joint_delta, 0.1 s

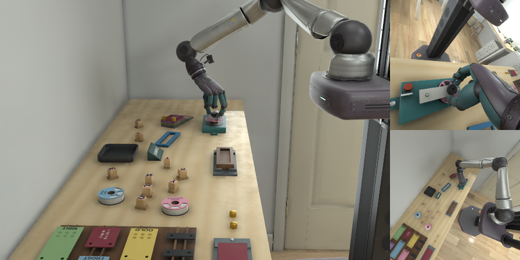R joints 62 72 47 71 146 -90 30, 422 -272 64, 0 -1 -100, -72 69 -1, 33, tips 15 23 124, 24 70 125, 6 71 125, -10 40 66, -21 40 60. Torso joints 731. Base. Camera 580 1262 516, -5 -95 -32, -100 6 -1

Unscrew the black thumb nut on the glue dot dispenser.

R632537597544543612793500t500500500i500500500m500500500r500500500l500500500 B500500500
